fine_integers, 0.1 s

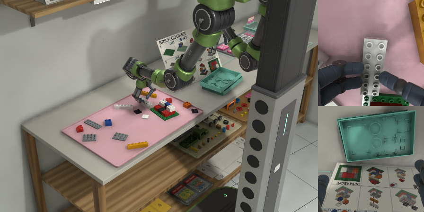R 464 -400 997, 0 0 -100, -9 100 0, 126, tips 0 -75 146, 12 74 147, -12 74 147. L 580 85 809, 0 -2 -100, -17 -99 2, 20, tips 0 19 129, 12 -18 130, -12 -18 131. Base. Camera -833 1528 2034, 57 -63 -53, -74 -68 1
46353,-40023,99712,1396,-31362,39,12610,0,-7488,14558,1151,7366,14673,-1152,7367,14673,58013,8483,80943,31153,-2596,-48,1980,0,1909,12905,1151,-1755,13018,-1152,-1807,13075,0,0,0

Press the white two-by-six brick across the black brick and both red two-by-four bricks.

46340,-40022,99712,1397,-31372,41,12610,0,-7483,14560,1151,7361,14675,-1152,7361,14675,58045,8517,80314,31154,-2597,-25,2002,0,1931,12915,1152,-1706,13016,-1151,-1835,13089,22,-7,-2
